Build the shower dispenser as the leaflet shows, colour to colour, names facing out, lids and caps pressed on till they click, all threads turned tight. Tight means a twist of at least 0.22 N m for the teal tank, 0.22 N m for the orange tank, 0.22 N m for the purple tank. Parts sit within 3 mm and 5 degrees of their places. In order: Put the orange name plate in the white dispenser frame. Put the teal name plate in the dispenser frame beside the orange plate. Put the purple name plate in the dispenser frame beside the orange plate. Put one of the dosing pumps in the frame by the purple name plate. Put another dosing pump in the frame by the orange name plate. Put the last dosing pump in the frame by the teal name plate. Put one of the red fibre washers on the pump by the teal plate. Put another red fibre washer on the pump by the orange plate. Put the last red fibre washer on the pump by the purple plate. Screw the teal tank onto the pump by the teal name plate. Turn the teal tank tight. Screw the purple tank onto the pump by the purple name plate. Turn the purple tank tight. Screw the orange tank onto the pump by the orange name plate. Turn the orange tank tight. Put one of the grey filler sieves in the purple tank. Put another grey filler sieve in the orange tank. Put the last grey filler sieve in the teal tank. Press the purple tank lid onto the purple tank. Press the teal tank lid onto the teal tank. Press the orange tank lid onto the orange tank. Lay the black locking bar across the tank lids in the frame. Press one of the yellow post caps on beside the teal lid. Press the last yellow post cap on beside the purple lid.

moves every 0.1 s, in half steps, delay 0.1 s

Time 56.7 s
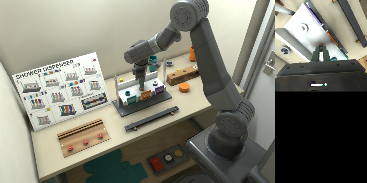C542 R501701483500600500485500401010e543577432

hold
R503498499500500500513
hold
hold
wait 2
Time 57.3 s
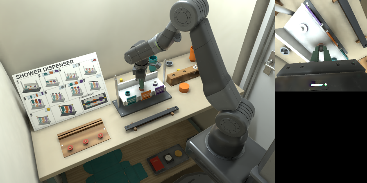C542 R501701483500600500485500401023e543577432

hold
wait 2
R500478500
R502456501500500500503
R508446507
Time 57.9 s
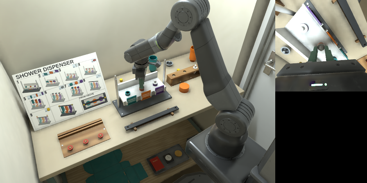C542 R501698483500600500485500401023e543576431

R515448518
R526458536
R538468555
R554482576
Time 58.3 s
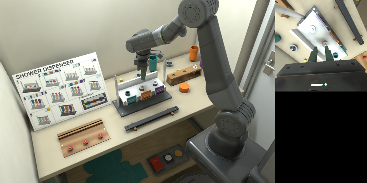C542 R505689489500600500485500401023e549573430

R571492590
R583496592
R588496589500502500500
R592498583
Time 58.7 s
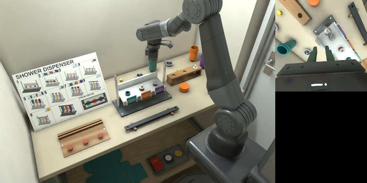C542 R520687508500600499485499401026e554575439

R599502576
R603508569
R607514564502502501500
R609516557
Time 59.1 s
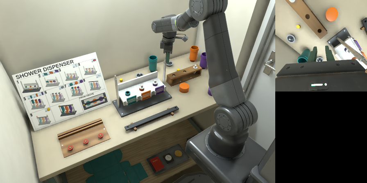C542 R542688524500600499484499401026e562577449

R614516550
R615518542
R615516535
R603518525501502498500
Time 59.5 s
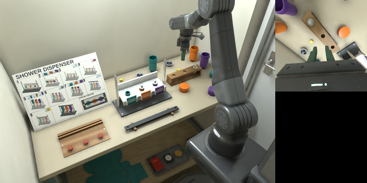C542 R570693536499600500484499401026e574581460

R589524518
R566532510
R545540505
R523534501
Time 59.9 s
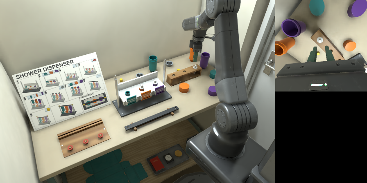C542 R585700539500600499483499402026e580585466

R509524499
R503512497
hold
R499498497
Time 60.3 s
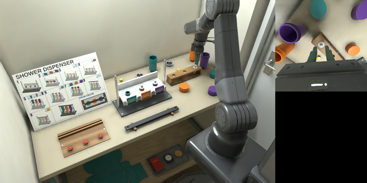C542 R586703540500600499483499402026e581586468

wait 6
R497498497
hold
hold
hold
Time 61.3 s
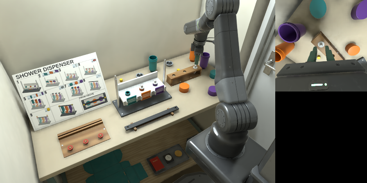C542 R586703540500600500483500402026e580586468

R499518496
R499536496
R499538497
R499528497
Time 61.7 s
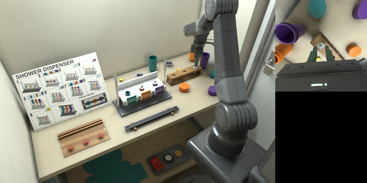C542 R586707539500600500483500402026e580588469

R499514497
hold
hold
R501498498500500500473
hold
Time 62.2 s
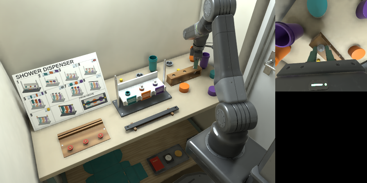C542 R586711539500600499483499402026e580590471

hold
hold
hold
hold
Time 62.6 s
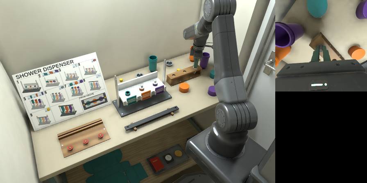C542 R586711539500600499483499402011e580590471

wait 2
R499476497
R499452497
R499430496
R497422497
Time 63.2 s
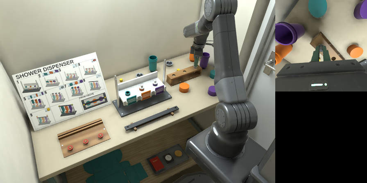C542 R586707539500600499483499402010e580588469

R489428496
R475442493
R453454488
R434464484
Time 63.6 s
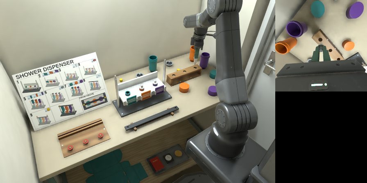C542 R583692539500600500482500402010e580582462

R414472474
R397478469
R387480461
R386480456500502500500
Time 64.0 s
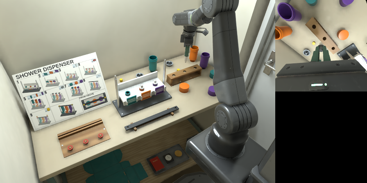C542 R565686534500600500483500402010e573578456

R390480451
R391480448
R393480442
R394482438
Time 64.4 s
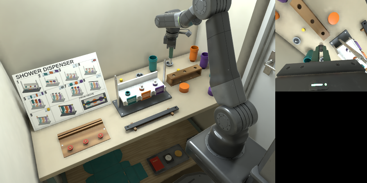C542 R538681523501600500482500402010e561575446

R398486435
R401492430499502502500
R405496425
R407496421
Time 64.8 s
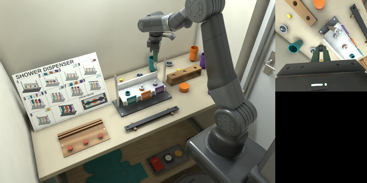C542 R518679511501600500481500402010e556574439

R410498418
R415498414
R420498413
R426500415
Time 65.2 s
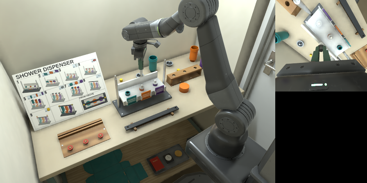C542 R498679493500600500481500402010e549574431

R439506424
R454512438
R471526456
R483538471
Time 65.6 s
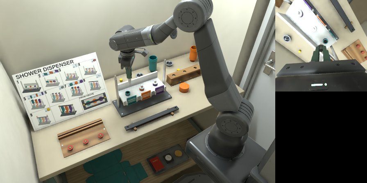C542 R484680477500600500481500402010e543574424

R493534485500502500500
R499524496
R503512499
hold
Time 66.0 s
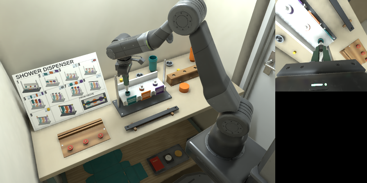C542 R482688473501600500480500402010e539576424

hold
hold
hold
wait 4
R506498500
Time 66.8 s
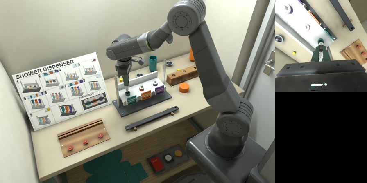C542 R482688473500600500480500402010e539576424

hold
hold
hold
R502516501
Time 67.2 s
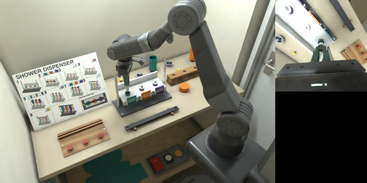C542 R482688473501600500480500402010e539576424

R502534501
R502548501
R503552499
R503542499
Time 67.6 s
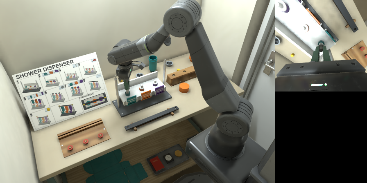C542 R482696474501600500480500402010e536578426

R503526499
R504510499
hold
hold
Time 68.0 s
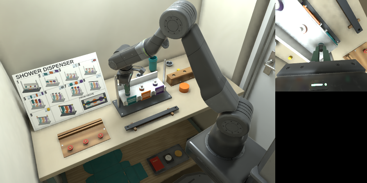C542 R482701474500600500480500402010e533581427

hold
R503498499499500502513
hold
hold
hold
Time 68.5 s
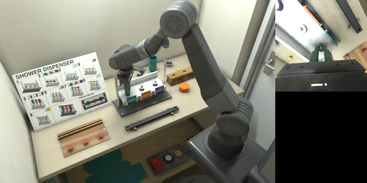C542 R482701473500600500480500402023e534581427

hold
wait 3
R502478501
R502456501
R503434499
